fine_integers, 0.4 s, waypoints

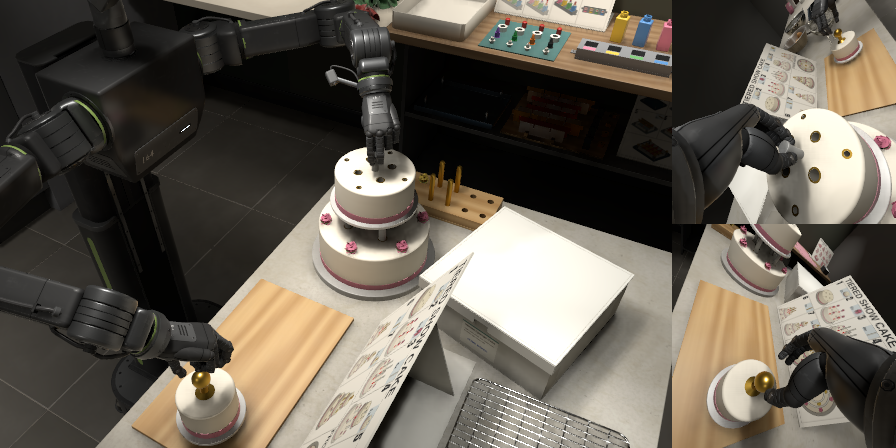R 501 -383 1057, 0 0 -100, 61 79 0, 44, tips 13 11 104, 20 67 105, 5 68 105, -8 34 56, -18 32 50. L 563 93 1160, 11 -2 -99, -53 84 -8, 7, tips 13 -29 104, 20 -48 105, 5 -47 106, -8 -36 47, -18 -35 43. Base. Camera 949 -733 1811, -37 64 -67, 88 48 -2
50089,-38298,105744,-10084,-29732,68,4354,1272,1142,10444,1960,6747,10509,517,6764,10479,-832,3381,5556,-1786,3237,4979,56307,9334,115952,-8515,29227,-772,660,1263,-2860,10413,2012,-4839,10520,529,-4721,10606,-843,-3631,4660,-1845,-3514,4253,0,0,0

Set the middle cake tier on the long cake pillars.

50069,-38315,105750,-10085,-29734,74,4351,1286,1148,10443,1957,6751,10506,515,6781,10483,-836,3390,5569,-1765,3228,4972,56303,9386,115692,-8515,29226,-771,821,1259,-2739,10415,2022,-4990,10511,538,-4832,10596,-860,-3562,4715,-1811,-3517,4247,10,11,1
